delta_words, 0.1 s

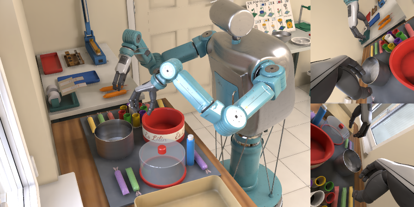R -189 702 1357, -24 97 3, -28 -4 -96, 38, tips 15 20 124, 21 73 125, 4 73 125. L -80 703 1140, -16 97 -18, 87 5 -50, 38, tips 15 -20 124, 21 -73 125, 4 -74 125. Base. Camera 928, -2 51 86, 100 4 0

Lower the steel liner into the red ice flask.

R down 10 tipaway 0 open 1t500500500i500500500m500500500 L down 9 tipaway 0 close 1t500500500i500500500m500501500
